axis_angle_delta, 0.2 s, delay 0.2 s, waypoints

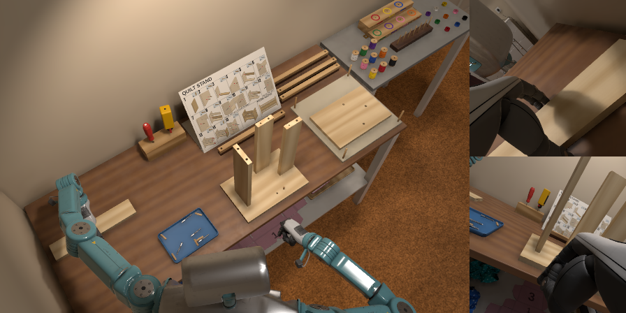R 421 -122 899, 8 42 -90, 79 53 32, 0, tips 21 44 80, 17 47 124, 6 43 75. L 353 598 836, -1 1 -100, 72 70 0, 84, tips 15 2 125, 21 -96 126, 4 -97 125. Base. Camera -145 -76 2397, 50 10 -86, 16 -99 -2

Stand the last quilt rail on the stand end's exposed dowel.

right position: 0.0 0.0 -0.1; rotation: 0.86 0.50 -0.11 0.4; thumb: 0.1 0.0 0.1; index: 0.0 0.1 0.1; middle: 0.0 0.0 0.1
left position: 0.0 0.0 0.0; rotation: -0.89 -0.42 0.17 0.3; gripper: 6.7; thumb: 0.0 -1.0 0.0; index: 0.0 1.0 0.0; middle: 0.0 1.2 0.0
base: 0.0 0.0 0.0
